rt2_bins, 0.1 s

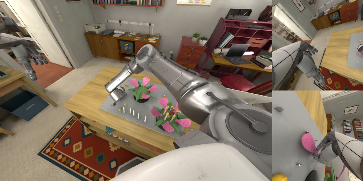R 690 -178 43, 15 -65 -74, 97 23 0, 0, tips 17 38 133, 18 62 135, 7 47 75, -11 44 66. L 587 194 482, 0 0 -100, -100 0 0, 104, tips 9 10 133, 25 -112 135, 6 -113 135, -11 -113 131. Base. Head -25 47. Camera 130 -32 695, 62 -29 -73, -42 -91 0

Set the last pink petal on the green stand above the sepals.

0 128 128 141 128 128 128 255 128 128 128 128 128 128 128 128 127 128 128 127 128 128 128 128 128 128 0 128 128 128 128 128 128 128 128 128 128 128 128 128 128 128 128 128
